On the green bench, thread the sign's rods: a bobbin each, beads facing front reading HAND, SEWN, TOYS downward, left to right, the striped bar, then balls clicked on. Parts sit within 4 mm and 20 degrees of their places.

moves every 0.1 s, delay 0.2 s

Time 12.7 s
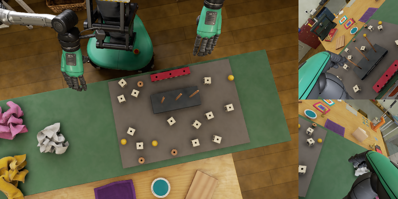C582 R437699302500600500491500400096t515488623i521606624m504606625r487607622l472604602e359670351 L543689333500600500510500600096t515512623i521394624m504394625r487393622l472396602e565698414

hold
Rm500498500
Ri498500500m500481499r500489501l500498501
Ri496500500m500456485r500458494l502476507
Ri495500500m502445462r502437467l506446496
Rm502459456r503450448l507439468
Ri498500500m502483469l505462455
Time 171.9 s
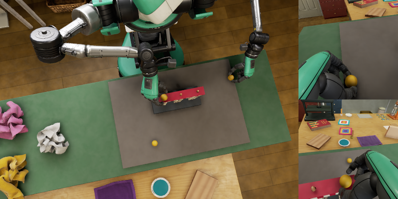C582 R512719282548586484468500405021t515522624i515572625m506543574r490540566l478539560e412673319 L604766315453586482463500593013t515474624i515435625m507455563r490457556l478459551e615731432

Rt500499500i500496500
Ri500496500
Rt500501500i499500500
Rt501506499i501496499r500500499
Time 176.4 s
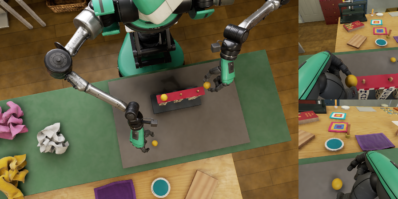C582 R499756234548586484468500405035t515513624i515581625m507543574r490540566l479539560e413694309 L558712293455587478456500590013t515474624i516435625m507456566r490458559l478460553e627693386

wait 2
R503503499t500503500i500497500 L496501498
R505508498t500505500i500495500 L492502496
R508513498i500495500 L487502492
R509516497500500501500t500504500i500495500 L484502490
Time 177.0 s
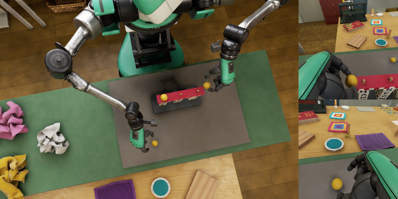C582 R499757234548586484468500405034t515513624i515580625m507543574r490540566l479539560e413694309 L557712293455587478456500590013t515474624i516435625m507456566r490458559l478460553e627693385

R509515497t500504500i500496500 L485502491
R508514498t500504500i500496500 L488503494
R505509499t500504500i500496500 L494503497
R503505499t500504500i500496500 L498504499
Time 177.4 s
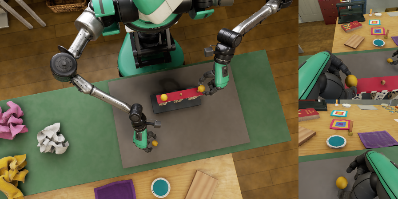C582 R502762233547587484468500405026t515518624i515575625m507543574r490540566l479539560e417697306 L552713290455587478456500590013t515474624i516435625m507456566r490458559l478460553e625689380

Rt500504500i500496500 L500505501
R501501500t500505500i500496500 L500505501t502495499i500504499m500500501l501500501
Rt500505500i500496500 L500505500
Rt500505500i500496500 L500506500
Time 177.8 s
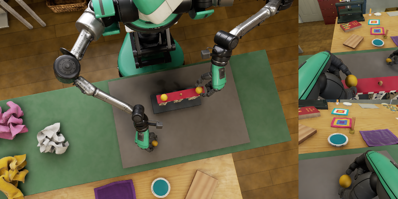C582 R504766232547587484468500405018t515523625i515569625m507543574r490540566l479539560e419698305 L550715289455587478456500590013t515474624i516435625m507456566r490458559l478460553e625688378

Rt500502500i500499500 L500506500
Rt500505498i501495498m500500499r500500499l500500499 L500505500
Rt500510497i501490497m500500497r500500497l500500497 L500503500t499498500i500503500
Rt500511497i501489497 Lt499498500i500503500m500500499l500500499
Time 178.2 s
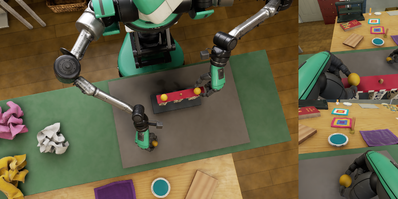C582 R504766232547587484468500405014t515526625i515567626m507543574r490540566l479539560e419698305 L550718289455587478456500590009t516471623i516437624m507456567r490458559l479460554e625689378

Rm500500497r500500497l501500497 Lt499500501i500500501m499500507r500502507l500501506
Rt501510498m500500497r500500497l501501498 Lt499499501i500501501
Rm500500497l501501498 Lt499498501i500502501
Rm500500497r500500497l500500498 Lt499496500i500504500
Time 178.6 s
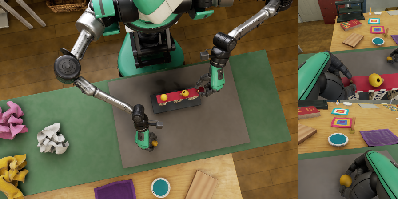C582 R504766232547587484468500405012t515527624i515566625m507544571r490540563l479540557e419698305 L550719289455587478456500590005t516468623i516440624m507456567r490458559l478460554e625690378

Lt500495500i500505500m500500501
Rm500500497r500500497l500500498 Lt500495500i500505500
Lt500496500i500505500
Rm500500497r499501498l500501498 Li501504500
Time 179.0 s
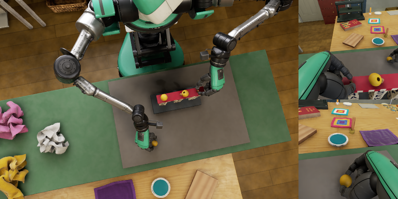C582 R504766232547587484468500405012t515527624i515566625m507544567r491540560l479540554e419698305 L550719289455587478456500590000t515465624i516443626m506456574r490460566l478461560e625690378

Lt500506500i499492499
L500499500t500514500i498481499
Rm500501499r500501499l500501499 L500498500t500520499i498474497
L500496500t500518499i499480499
